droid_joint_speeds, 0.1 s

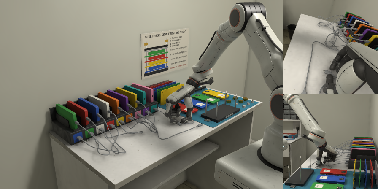R joints 19 45 90 -113 -79 91, 594 -30 4, -21 13 -97, 33 94 5, 5, tips 24 47 154, 25 86 157, 9 62 106, -14 57 94, -30 56 85. Torso joints 518. Base. Camera -288 748 572, 79 -51 -34, -55 -84 -2

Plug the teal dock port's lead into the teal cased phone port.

[0.00, 0.05, -0.02, 0.00, 0.03, -0.04, 0.96, 0.000, 0.000, 0.000, 0.000, 0.000, 0.000, 0.000, 0.000, 0.000, 0.000, 0.000, 0.000, 0.000, 0.000, 0.000, 0.000, 0.000, 0.000, 0.00]
